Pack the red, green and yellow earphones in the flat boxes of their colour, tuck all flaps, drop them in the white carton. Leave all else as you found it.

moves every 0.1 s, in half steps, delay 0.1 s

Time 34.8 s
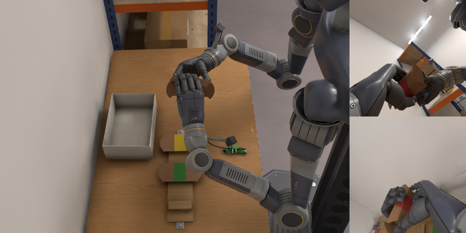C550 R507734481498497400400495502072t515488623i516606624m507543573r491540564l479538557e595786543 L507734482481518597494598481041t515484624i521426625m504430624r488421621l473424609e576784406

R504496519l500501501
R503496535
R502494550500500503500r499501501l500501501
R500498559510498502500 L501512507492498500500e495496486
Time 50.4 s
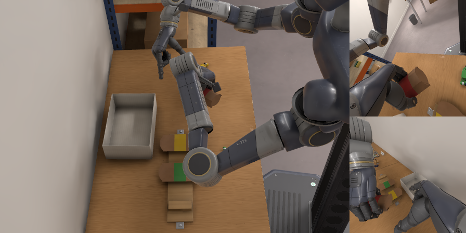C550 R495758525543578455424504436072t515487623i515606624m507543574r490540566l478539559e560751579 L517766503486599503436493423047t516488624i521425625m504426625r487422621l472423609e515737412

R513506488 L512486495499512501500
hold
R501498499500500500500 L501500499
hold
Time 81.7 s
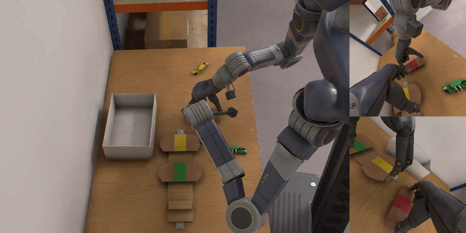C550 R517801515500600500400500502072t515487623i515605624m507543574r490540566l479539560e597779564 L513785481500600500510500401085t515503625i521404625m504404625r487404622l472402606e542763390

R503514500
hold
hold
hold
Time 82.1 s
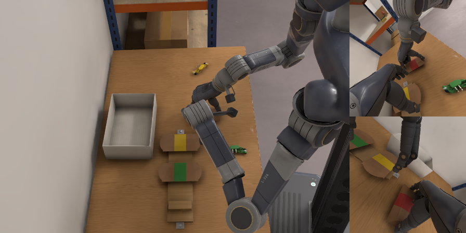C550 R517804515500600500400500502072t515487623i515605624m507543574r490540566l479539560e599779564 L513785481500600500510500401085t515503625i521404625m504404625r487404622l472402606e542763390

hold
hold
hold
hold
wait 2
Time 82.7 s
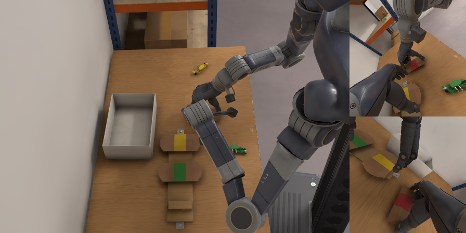C550 R517804515500600500400500502072t515487623i515605624m507543574r490540566l479539560e599779564 L513785481500600500510500401085t515503625i521404625m504404625r487404622l472402606e542763390

hold
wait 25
Rt500511502i500491502
hold
Rt500507501
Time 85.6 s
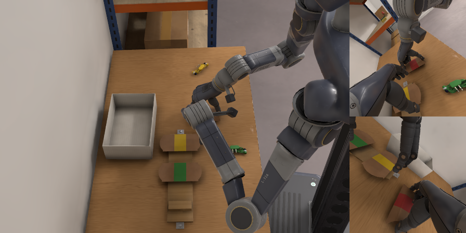C550 R517804515500600500400500502065t515492624i515601625m507543574r490540566l479539560e599779564 L513785481500600500510500401085t515503625i521404625m504404625r487404622l472402606e542763390

Rt500515503i500485503m500500499r500500499l500500499
Rt501530503i501470503m500500497r500500497l500500497
Rt502543500i503458500
Rm500500497r500500497l501500497
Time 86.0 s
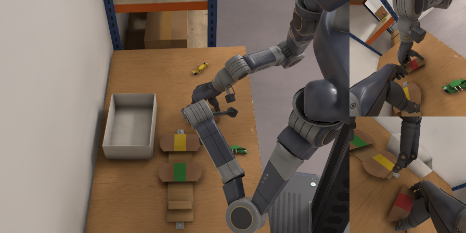C550 R517804515500600500400500502062t515494624i515599625m507543572r490540564l479539558e599779564 L513785481500600500510500401085t515503625i521404625m504404625r487404622l472402606e542763390

Rm500500497r500500497
Rm500500497l501501498
Rm500500497r500500497l500500498
hold
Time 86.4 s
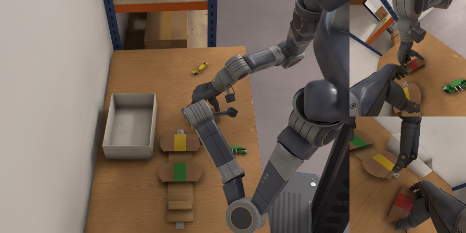C550 R517804515500600500400500502062t515494624i516598625m507543568r491540560l479540554e599779564 L513785481500600500510500401085t515503625i521404625m504404625r487404622l472402606e542763390

Rm500500497r499501497l500500498
R500492500
R500474500
R503448500m500501498r500501499l500501499
R503424500e452494498
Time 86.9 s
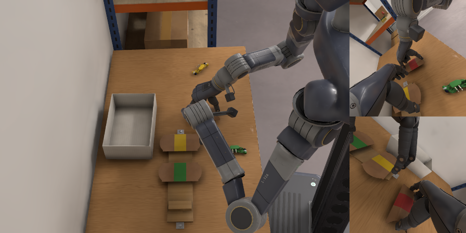C550 R517801515500600500400500502062t515494624i516598626m507543565r490540557l479540553e598780563 L513785481500600500510500401085t515503625i521404625m504404625r487404622l472402606e542763390

R492416500e426484508
R475424499t503542499m500501499r500501499l500501499e412472514
R448444499e407464515
R417468498e410458509
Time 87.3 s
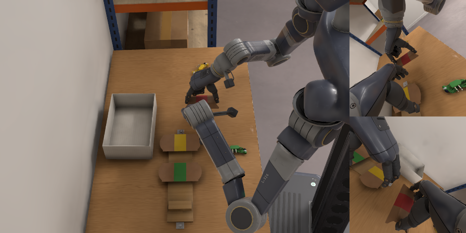C550 R515785515500600500400500502062t515494624i516598626m507545563r490541557l478541552e584776565 L513785481500600500510500401085t515503625i521404625m504404625r487404622l472402606e542763390

R393486496e415454502
R380494497e421452497
R377496499e424452491
R377496499e427452483
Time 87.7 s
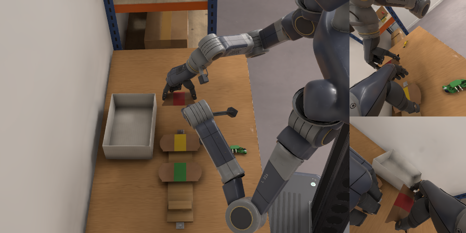C550 R493781514501600500400501501062t516494624i516598625m507545563r490542556l478542551e564766565 L513785481500600500510500401085t515503625i521404625m504404625r487404622l472402606e542763390

R376498498500502503500e429448476
R377498499
R392498501
R419498501
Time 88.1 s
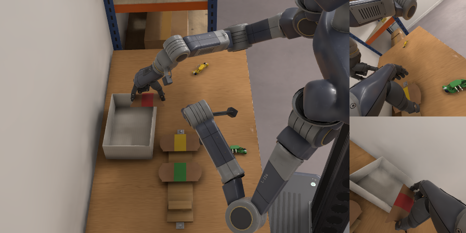C550 R465780513501600500400501502062t516494624i516598625m507545563r490542556l478542551e548755560 L513785481500600500510500401085t515503625i521404625m504404625r487404622l472402606e542763390

R453500502
R483500505
hold
hold
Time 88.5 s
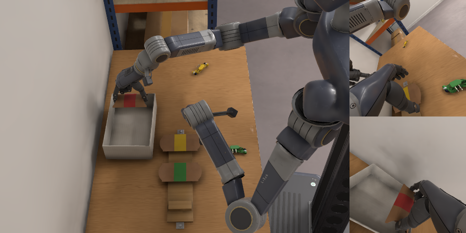C550 R453779512501600500400501502062t516494624i516598625m507545563r490542556l478542551e542749555 L513785481500600500510500401085t515503625i521404625m504404625r487404622l472402606e542763390

hold
hold
R501500501
R501502501
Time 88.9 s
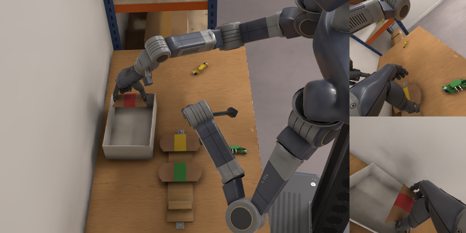C550 R453779513500600500400500502062t516494624i516598625m507545563r490542556l478542551e543750556 L513785481500600500510500401085t515503625i521404625m504404625r487404622l472402606e542763390

R503502503
hold
R501498501
hold
hold
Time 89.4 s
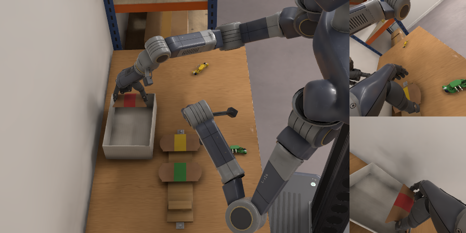C550 R453780513500600500400500502062t516494624i516598625m507545563r490542556l478542551e543750556 L513785481500600500510500401085t515503625i521404625m504404625r487404622l472402606e542763390

R503520503501500501500
R504542507501502501500
R504558507501502501500
R501564504e511518498
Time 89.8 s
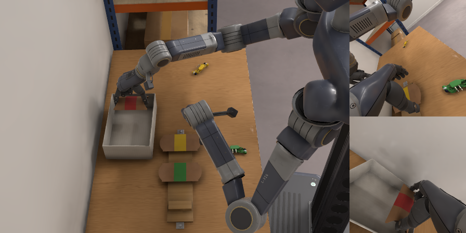C550 R453786514499600501400499503062t516494624i516598625m507545563r490542556l478542551e544752556 L513785481500600500510500401085t515503625i521404625m504404625r487404622l472402606e542763390

R503562500
R503554500
R503544500
R501532501
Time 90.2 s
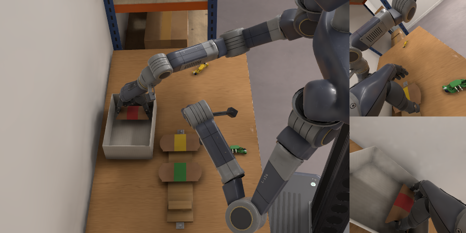C550 R453799514499600501400499503062t516494624i516598625m507545563r490542556l478542551e547756555 L513785481500600500510500401085t515503625i521404625m504404625r487404622l472402606e542763390

R503518500
hold
hold
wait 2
R501498499t503542500i500459500r499501500
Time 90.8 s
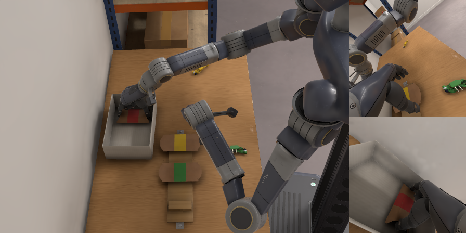C550 R453803514499600501400499503062t516494624i516598625m507545563r490542556l478542551e548758554 L513785481500600500510500401085t515503625i521404625m504404625r487404622l472402606e542763390

hold
R501496499
hold
hold
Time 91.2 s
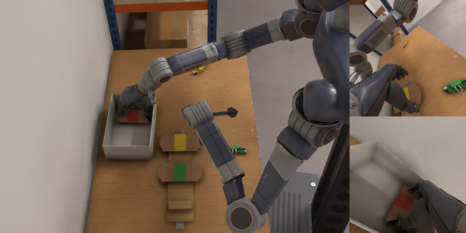C550 R453802514499600501400499503063t517494624i513599625m507545563r489543556l478542551e548758554 L513785481500600500510500401085t515503625i521404625m504404625r487404622l472402606e542763390

hold
Rt500521502i502479503
Rt499500500i500499500
Rt500499500i500501500
Rt500498500i499502500
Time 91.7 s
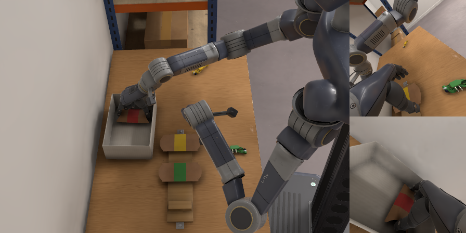C550 R453802514499600501400499503065t517493624i513600625m507545563r489543556l478542551e548758554 L513785481500600500510500401085t515503625i521404625m504404625r487404622l472402606e542763390

Rt501498500i500502500
Rt500499500
hold
hold
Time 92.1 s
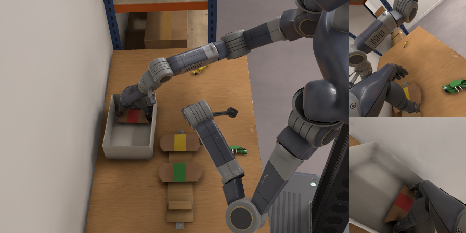C550 R453802514499600501400499503070t518489623i513603624m507545563r489543556l478542551e548758554 L513785481500600500510500401085t515503625i521404625m504404625r487404622l472402606e542763390

hold
Rt500501500
R503488500
R503468500
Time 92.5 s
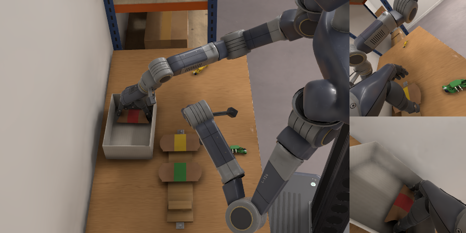C550 R453802514499600501400499503069t518489624i513603624m507545563r489543556l478542551e548758554 L513785481500600500510500401085t515503625i521404625m504404625r487404622l472402606e542763390

R501446501m500500501r500500501l500500501
R501430501t499500500i501501500m500499505r500500503l500499504
R503418500t498500500i502501500m500498507r500499504l500499503e478466509
R501406499m500498508r500498507l501498505e474456510
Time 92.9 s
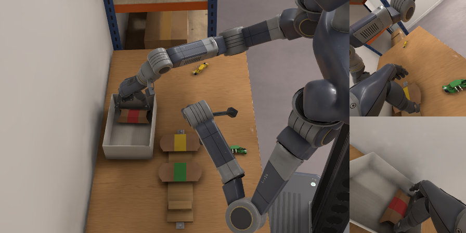C550 R453790514499600501400499503069t517490624i513604624m507544566r490542558l478541553e546755555 L513785481500600500510500401085t515503625i521404625m504404625r487404622l472402606e542763390

R503422500m500500506l500500503
R503462500t499500500r500501503l501500502
Rm500501502r500500502l501500502
R501500501
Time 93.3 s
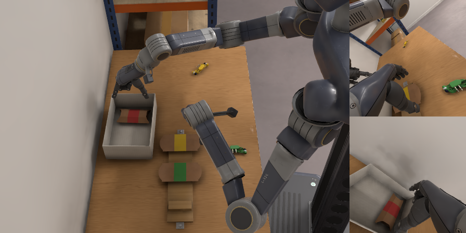C550 R454777514499600501400499503069t516490623i515604624m507544573r490541564l478540557e542749557 L513785481500600500510500401085t515503625i521404625m504404625r487404622l472402606e542763390

hold
Rr500500501l500499501
R506498500500498500500t500507501i501496501 L501498499
R523498495499490499500t500515501i501488501 L497498494
R546498490494480497500i500486501 L489498488500502500500
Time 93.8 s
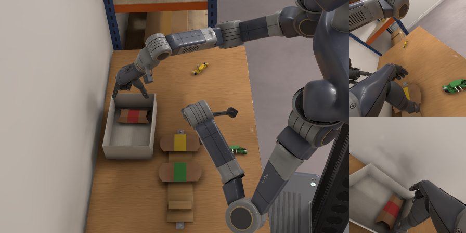C550 R454777514499600501400499503066t515492624i515603625m507544574r490541566l478539559e543749557 L513785481500600500510500400085t515503625i521404625m504404625r487404622l472402606e542763390

R577496483490466495500t500511500i500488500 L481498479
R600494478487454495500t500511500i500489500 L478498474500504500500
R613492475486450494500t500513500i500489500e555538536 L479498471
R614494473486448494500t500511500i500489500e553534530 L477498469500504500500
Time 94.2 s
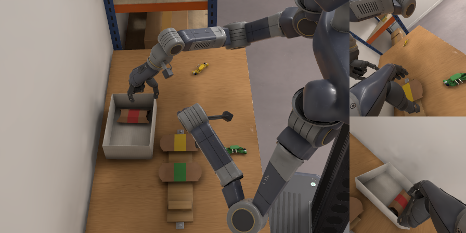C550 R469777510502600495402501479041t515508625i515585626m507544574r490541566l478539559e551756563 L509785477500600500508500400085t515503625i521404625m504404625r487404622l472402606e542762388

R613498469488446492500t500508499i500491499r500500499e549532520 L477500469
R610504466486444491500t500499500i500498500r500499500e544530509 L479502468499504501500
R605508460488444490500t500501500i500496500e534524501 L480504467
R601514456489444488500t501516497i502482496m500500498r500500498l501501498e523520495 L483506467500504500500
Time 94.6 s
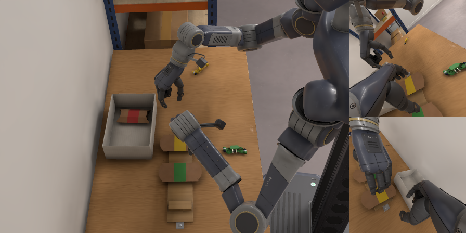C550 R493776504510599488418501442025t515519624i515574625m507544574r490540566l478539559e562763568 L504785470500600500505500400085t515503625i521404625m504404625r487404622l472402606e544761385

R595522450491444487500t500502500i499500500m500500501r500501500l501500500e513518491 L483508464
R588528445492444486500i499506501r500500501e505514485 L484510463500504500500
R583534440494444484500r500500501e495510477 L486510461
R580538437492444483500e487508471 L487512463500504500500
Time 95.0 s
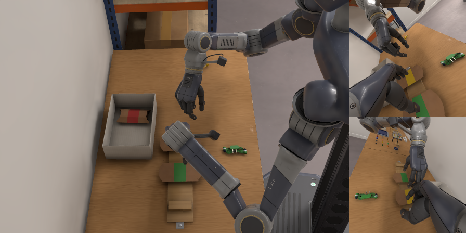C550 R514781493524596488449502414019t515523624i515571625m507544574r490540566l479539559e566767566 L500787462500600500503500400085t515503625i521404625m504404625r487404622l472402606e546761383

R579542432494444484500e480506467 L489512464
R576540432494444484500 L490510466500502500500
R562532446495454488500 L493508471499502501500
R542522463496470493500 L495506480
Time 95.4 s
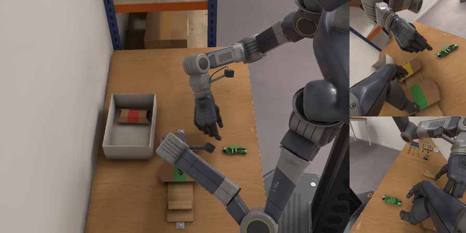C550 R532789479538592497490502401023t515520624i515573626m507544575r490540566l479539559e562769559 L497789454500600501501501400085t515503625i521404625m504404625r487404622l472402606e549761380

R523512484499486496500
R510504496 L501500499
hold
R501498501
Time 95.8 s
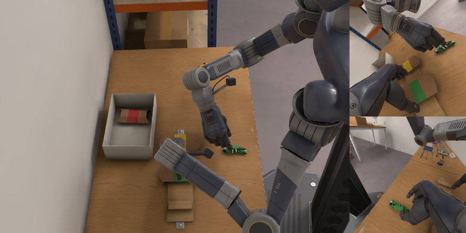C550 R538793474542591502504500400023t515520625i515573626m507544575r490540566l479539559e560769555 L496790451500600500500500400085t515503625i521404625m504404625r487404622l472402606e550761380

hold
hold
L503498503
R500498503 L501498504
hold
